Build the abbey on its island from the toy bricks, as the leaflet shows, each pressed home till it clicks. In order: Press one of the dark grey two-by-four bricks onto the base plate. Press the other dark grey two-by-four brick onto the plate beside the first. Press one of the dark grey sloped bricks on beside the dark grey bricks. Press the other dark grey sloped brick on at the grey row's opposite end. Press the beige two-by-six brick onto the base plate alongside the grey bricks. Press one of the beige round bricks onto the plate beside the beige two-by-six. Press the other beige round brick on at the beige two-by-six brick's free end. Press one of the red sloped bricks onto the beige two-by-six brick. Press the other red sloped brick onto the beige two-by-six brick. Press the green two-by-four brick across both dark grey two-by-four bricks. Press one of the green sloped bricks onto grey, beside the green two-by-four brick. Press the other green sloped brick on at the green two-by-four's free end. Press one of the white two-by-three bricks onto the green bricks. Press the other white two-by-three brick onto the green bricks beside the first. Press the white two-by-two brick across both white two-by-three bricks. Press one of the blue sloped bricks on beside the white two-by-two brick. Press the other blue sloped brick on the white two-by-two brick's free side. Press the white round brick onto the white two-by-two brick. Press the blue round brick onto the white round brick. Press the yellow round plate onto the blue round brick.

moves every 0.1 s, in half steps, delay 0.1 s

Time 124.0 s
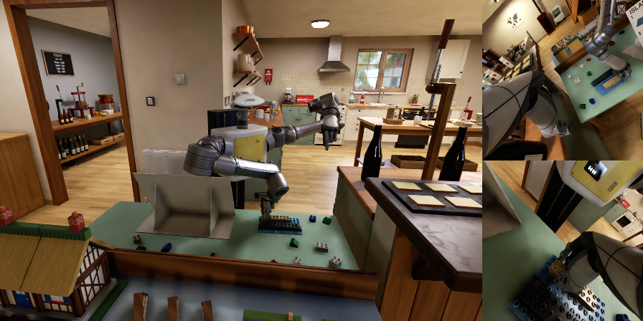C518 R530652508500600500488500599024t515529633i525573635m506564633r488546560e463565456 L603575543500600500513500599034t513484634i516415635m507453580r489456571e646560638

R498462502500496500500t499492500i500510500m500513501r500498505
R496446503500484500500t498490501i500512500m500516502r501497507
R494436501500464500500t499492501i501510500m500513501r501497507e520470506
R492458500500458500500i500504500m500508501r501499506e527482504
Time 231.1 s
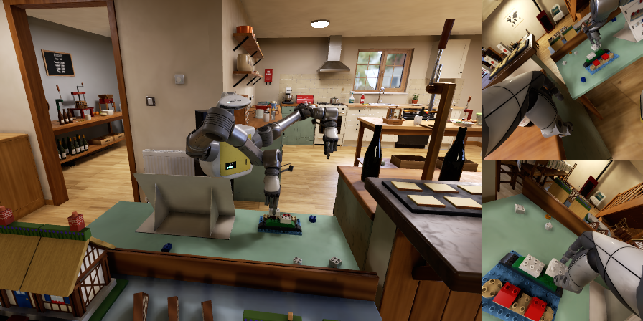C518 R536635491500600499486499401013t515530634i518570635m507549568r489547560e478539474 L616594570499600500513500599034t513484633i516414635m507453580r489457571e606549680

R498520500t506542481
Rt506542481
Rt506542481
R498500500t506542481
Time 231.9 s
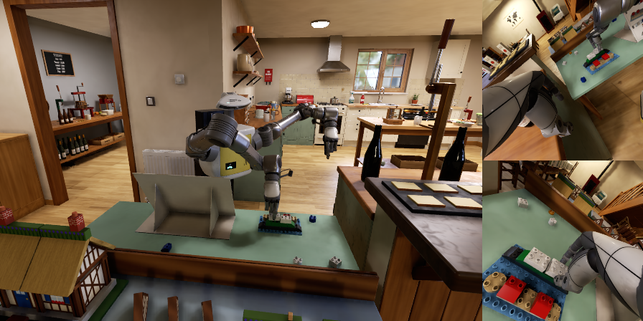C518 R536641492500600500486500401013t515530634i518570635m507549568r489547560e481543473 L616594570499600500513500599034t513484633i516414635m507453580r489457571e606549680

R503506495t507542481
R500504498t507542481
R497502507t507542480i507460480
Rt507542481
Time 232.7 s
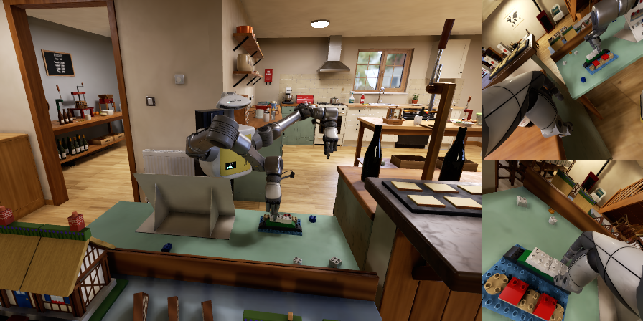C518 R538642492500600500483500401013t515530634i516571635m507549568r489547560e482545473 L616594570499600500513500599034t513484633i516414635m507453580r489457571e606549680

R496514503t506541481
R496520501t506541481
R496526501t506541481
R496526501t506541481
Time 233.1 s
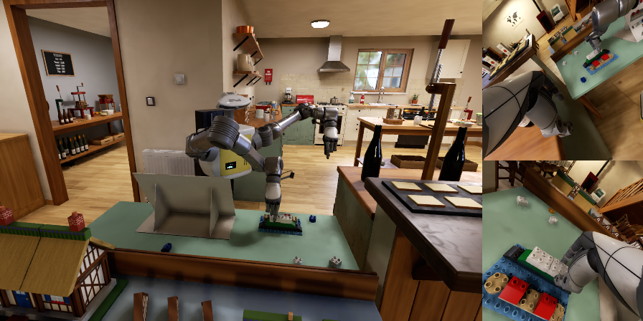C518 R538643492500600500483500401013t515530633i516571635m507549568r489547560e482545473 L616594570499600500513500599034t513484633i516414635m507453580r489457571e606549680

Rt505541481
Rt505540481i508458479
Rt505540482
Rt505540482
R496518499t502522493i503477493 L496500493i500501500
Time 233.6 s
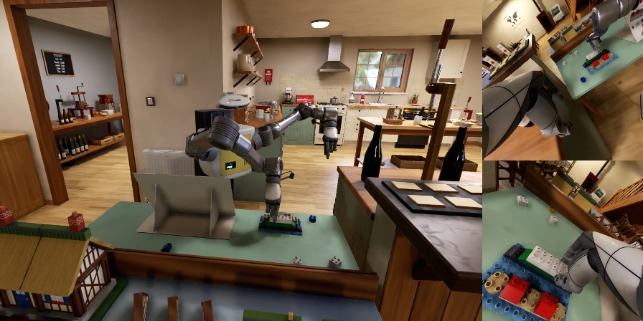C518 R538644492501600500483500401012t515531633i517572635m507549568r489547560e482546473 L616594570499600500513500599034t513484633i516414635m507453580r489457571e606549680

R496508499t500499500i499500500 L494504481t500495500i500506500m500500499r500500499
R496502499 L490510463500496500500t500500501i500501500m499500500r500500501
R496498501i500501500 L486516444500494498500t500497500i500503500m499500500r500499500
R496492501t500501500i500501500 L480522423500490498500t500501500i500497500m500500501r500500501
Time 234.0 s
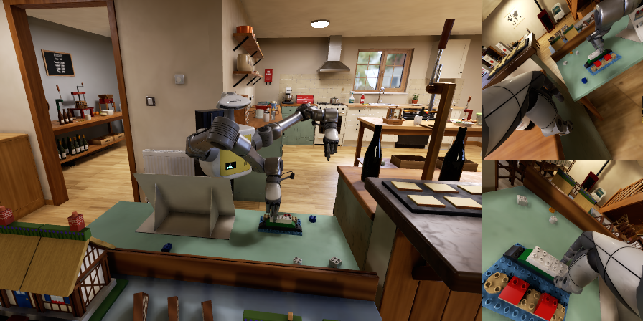C518 R538644492500600501483501401016t515528634i516573635m507549568r489547560e482546473 L615596564499600500511500599031t513482634i516417635m506453580r489457571e609550677

R496486501t500501500 L476530403500488500500i500498500e559516410
R496476501t499496500i500504500m500500501 L473536391500484500500e559516394
R498462498t499491500i501509500m500499506r500498505 L472536385500482498500
R494448481500492500500t498488500i500512500m500498508e465462501 L472536383498480498500
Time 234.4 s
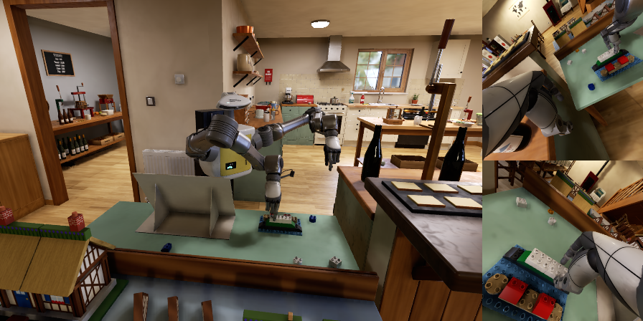C518 R537640492500600501483501401020t515526634i516576635m507548568r489547560e481544473 L611603544499600501502499600032t513482634i516415635m507453580r489457572e620553659

R490438451500480500500i500509500m500498508r500499506e433460492 L471538381498478498500
R485436419500468500500i500503500m500500506r500499506 L471536381498476498500
R481440398500458500500m500501504r500499505 L471536381498476498500
R478446386500450498500m500501503r500499504 L472538383498476498500
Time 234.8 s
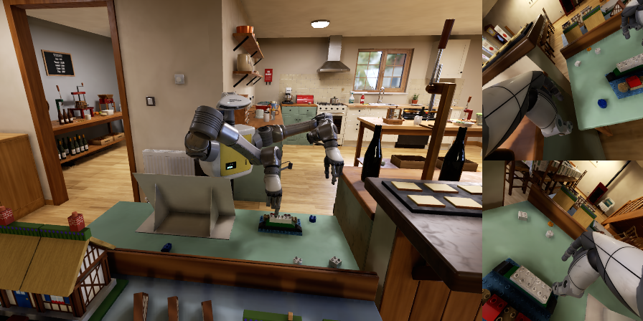C518 R535628480499600501500501400034t513516634i516586635m507547578r489544568e467536471 L605611519499600501486499599032t513482634i516415635m507453580r489457572e628559632

R479450382500444498500e363506482 L473538383498476498500
R472450383500440498500e365508491 L473538383498476498500
R460446388498438498500e363512500 L473538383497474496500
R437444405498436498500e364514512 L473538383497474496500
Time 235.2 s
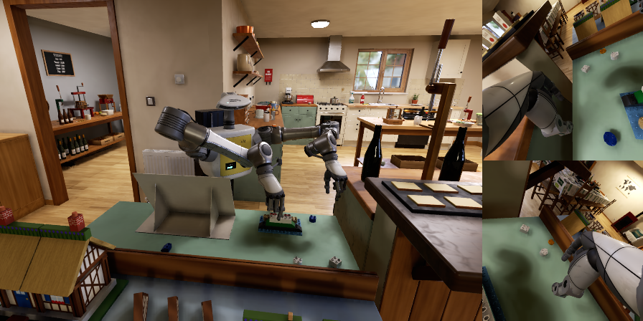C518 R530617455499600501541501409035t513515634i516586635m507547580r489544571e439536468 L599619494499600501469499595032t513483634i516415635m507453580r489457572e628567604

R414444430500434498500e359508529 L473538383498476498500
R397442464500434498500 L474538385498478498500
R388448501500436498500 L474536387498478498500e435528383
R386454530500438498500 L476538386498480498500
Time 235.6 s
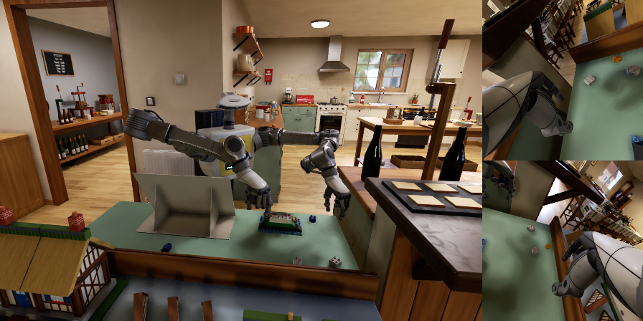C518 R511606443500600500578500438035t513515634i516586635m507547580r489544571e408538474 L594628469499600501453499588032t513483634i516415635m507453580r489457572e619574578

R386462548500442500500 L478542386498482498500
R393468557500450502500 L480546394498484498500
R404470557503458504500 L482546406497486496500
R417474550503468504500 L485546428497490496500
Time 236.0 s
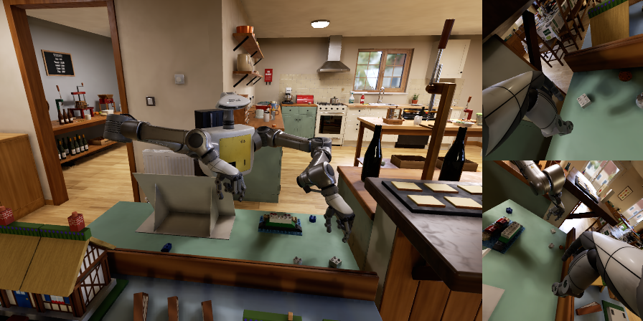C518 R488598452501600499596498472035t513515634i516585635m507547580r489544571e382544488 L588637445499600501442498582032t513483634i516415635m507453580r489457572e602581555

R433480543503478504500 L491546449498494498500
R452486533503486504500 L496540470496496499500
R470490523 L500530490
R483494516 L502518500e490510492
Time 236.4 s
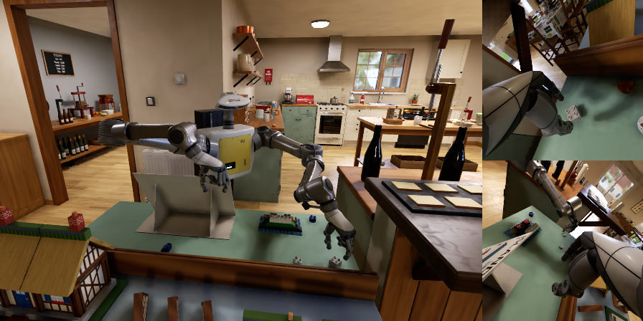C518 R475594459501600500599499486035t513515634i516585635m507547580r489544571e370551497 L586646435499600501439499579032t513483634i516415635m507453580r489457572e588588544

R494496509
hold
L501498504
hold
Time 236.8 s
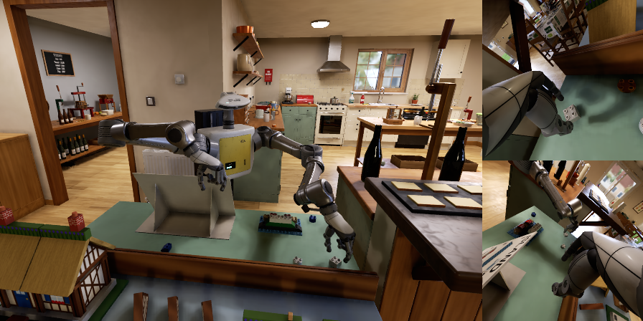C518 R473594461500600500599500487035t513515634i516585635m507547580r489544571e369551499 L586648435500600500439500579032t513483634i516415635m507453580r489457572e588589544

hold
hold
R501496504 L503496505
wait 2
R501498504
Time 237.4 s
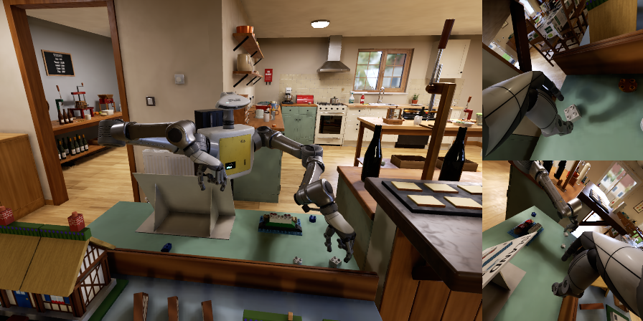C518 R473594461500600501599500487035t513515634i516585635m507547580r489544571e369551498 L587648435500600500439500579032t513483634i516415635m507453580r489457572e588589545

hold
R501498504 Lt500499500i500501500
L500506502t501496500i500505500
L498514500502500500500
L498522500i500505500
L498524502t501497500i500505500
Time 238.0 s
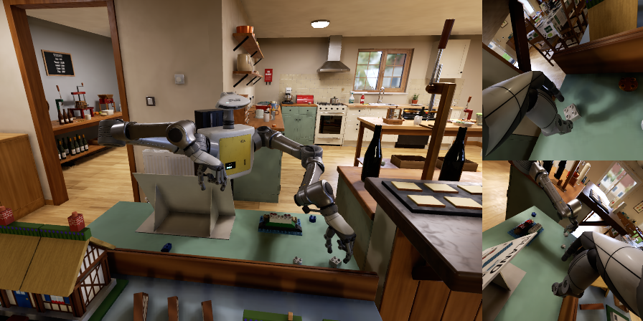C518 R474594461500600500599500487035t513515634i516585635m507547580r489544571e369551498 L587649435500600500439500579027t514480634i516419635m507453580r489457572e587590544

L501520504
L501512504t501497500i500505500
Lt501497500i500505500
Li500505500
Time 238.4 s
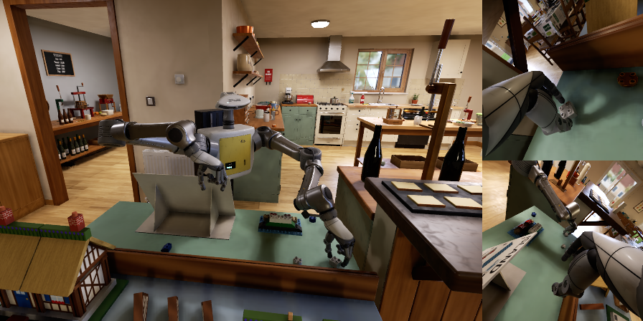C518 R474594461500600501599500487035t513515634i516585635m507547580r489544571e369551498 L587654435500600501439499579022t514477634i517424635m507453580r489457572e586592544

Lt501497501i500505500
Li500505500
Lt501496500i500502500
Lt501486497i502514496m500500498r500500499
Lt503470490i505529488m500500496r500500497
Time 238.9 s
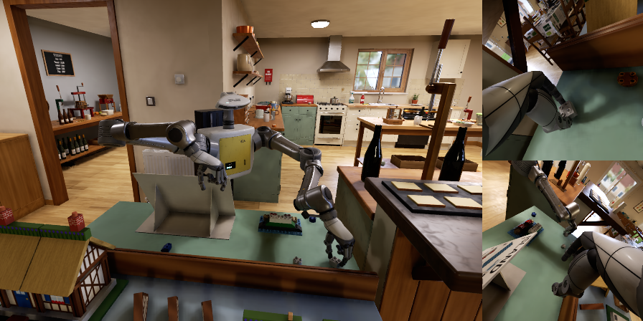C518 R474594461500600501599500487035t513515634i516585635m507547580r489544571e369551498 L587654435500600501439499579017t514474635i517429636m507453580r489457572e586592544

Lt505458481i508541478
Lt505458481m500500497r500500497
L499488506498500500500t505459481i503541478m500500497r500500497
L496478509498502500500t505459482m500500497r500500497
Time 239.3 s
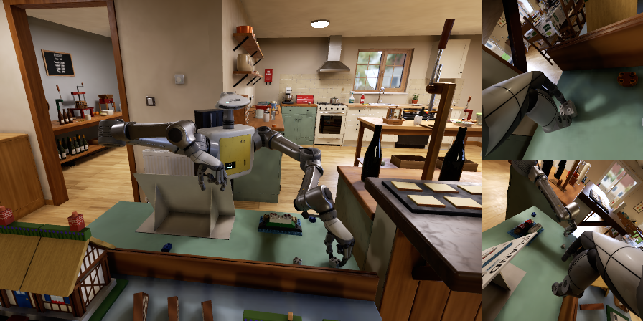C518 R474594461500600501599500487035t513515634i516585635m507547580r489544571e369551498 L587654435500600501439499579013t515471634i518430635m507453576r489457569e586592544

L485466524498508500500t505460482m500500497r500500497
L469458539498516500500t505460482m500500497r500499497e542472526
L455452560500524500500t505460482m500500497r500499497e555464540
L441452580502532500500t505460482m500500497r500499497e562468552
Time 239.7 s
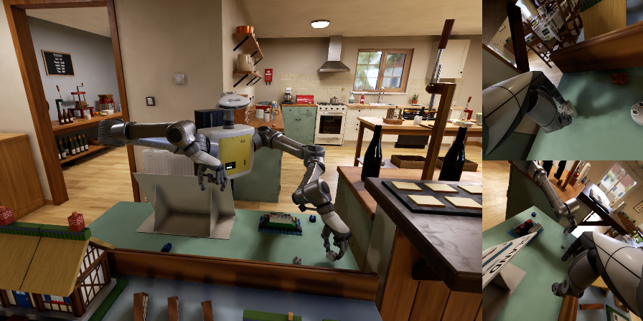C518 R474594461500600501599500487035t513515634i516585635m507547580r489544571e369551498 L583648439500600499443501582013t515471634i517430635m507453573r489456565e593589548

L431456590500540502500t505460482m500500497r500499497e562470554
L429458592502546502500t505460482m500499498
L428458595502550502500t505460482m500499498r500499499
L426466595502550502500t505460482m500499499r500498499
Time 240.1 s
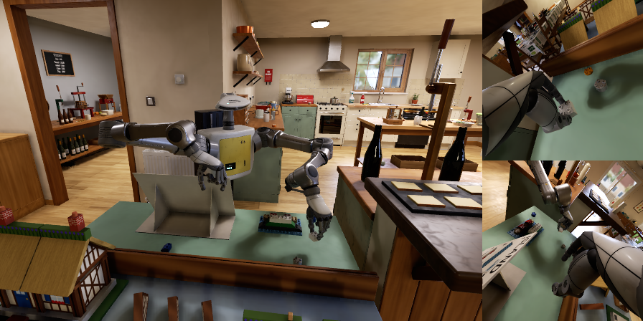C518 R474594461500600501599500487035t513515634i516585635m507547580r489544571e369552498 L570639457501600499468502595013t515471634i517430635m507453569r489455561e606581560

L426470595503546504500t505460482m500499499e534476546
L426472595503544504500t505460482e527476539
L433478588502536502500t505460482e521478532
L441490578502528502500t504460482
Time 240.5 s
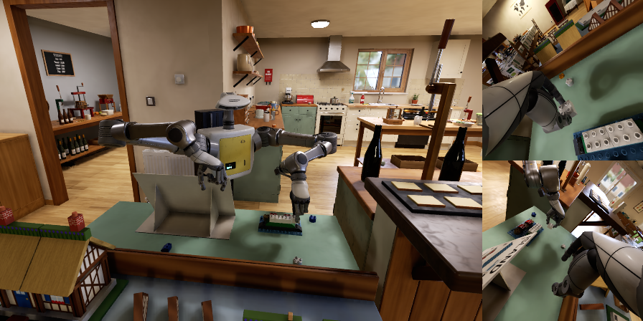C518 R474594461500600501599500487035t513515634i516585635m507547580r489544571e369551498 L555632476500600499501501600014t515471634i517430635m507451568r489453560e614577570

L453504561502518502500t504460482
L466516544502510502500t504460482
L481522526t504460482
L492520512t504460482
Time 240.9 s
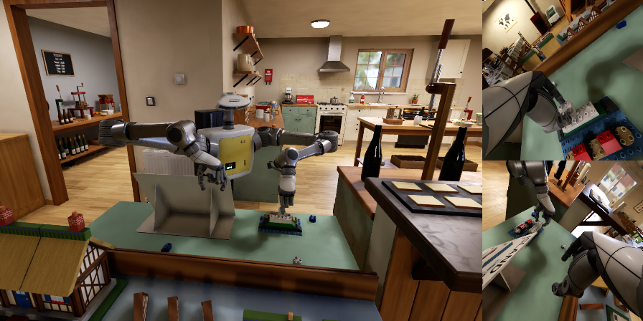C518 R474594461500600501599500487035t513515634i516585635m507547580r489544571e369552498 L545633489500600499515501599014t515471634i517430635m507451568r489453560e617577574

L499512504t504460482
L500504502t504460482
Lt504460482
Lt504460482
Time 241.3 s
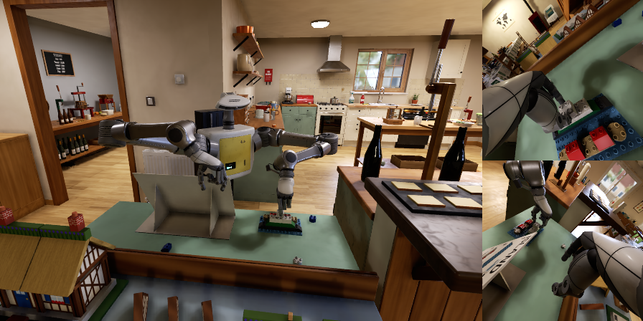C518 R474594461500600501599500487035t513515634i516585635m507547580r489544571e369552498 L544636491500600500516500599014t515471634i517430635m507451568r489453560e617579574

Lt504460482
Lt504460482
Lt504460482
Lt504460482
Lt504460482
Lt504460482
Lt504460482
Lt504460482
L500500502t504460482
L502504502t504460482
L504508501t504460482
L502506502t504460482
L502504502t504460482
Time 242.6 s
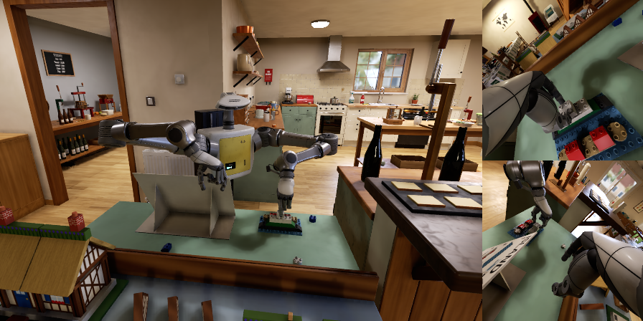C518 R474594461500600501599500487035t513515634i516585635m507547580r489544571e369552498 L544637490500600500516500599014t515471634i517430635m507451568r489453560e617580574

L502502500t504460482
L504502499t503460482
L505502503t503460482
L504502507t503460482
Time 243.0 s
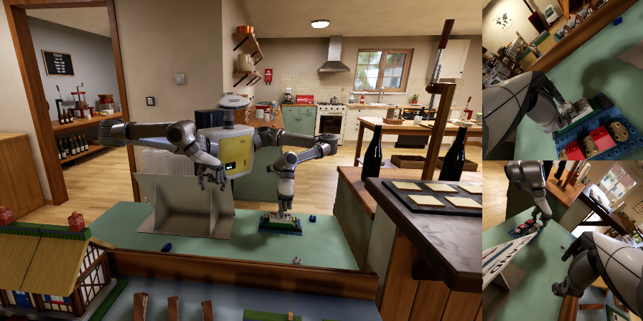C518 R474594461500600500599500487035t513515634i516585635m507547580r489544571e369552498 L545637490500600500516500599014t515471634i517430635m507451568r489453560e617580574

L498502509t503460482
L493502508t503460482
L494500501t503460482
L497500496t503460482
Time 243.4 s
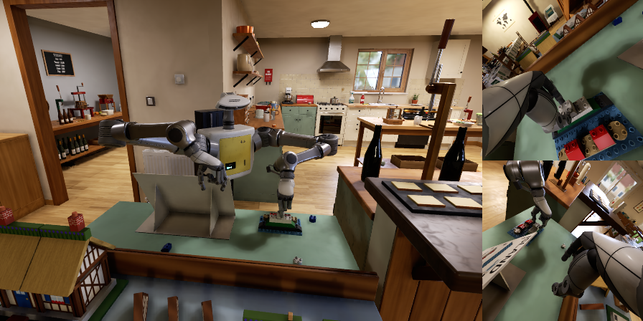C518 R474594461500600501599500487035t513515634i516585635m507547580r489544571e369552498 L544637491500600500516500599014t515470634i516430635m507451568r489453560e617581574

L503500495t503460482
L506504499t503460482
L503510504t503460482
L501516506t503460482
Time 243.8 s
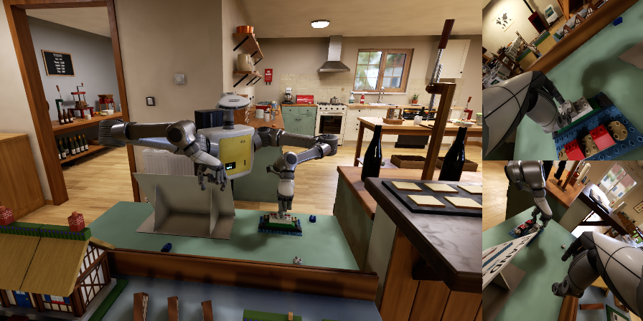C518 R474594461500600501599500487035t513515634i516585635m507547580r489544571e369552498 L544637490500600500516500599014t515470634i516430635m507451568r489453560e617581573

L501520506t503460482
L501520504t502461483i508543478
Lt502461482
L501518504t505460482i508542479
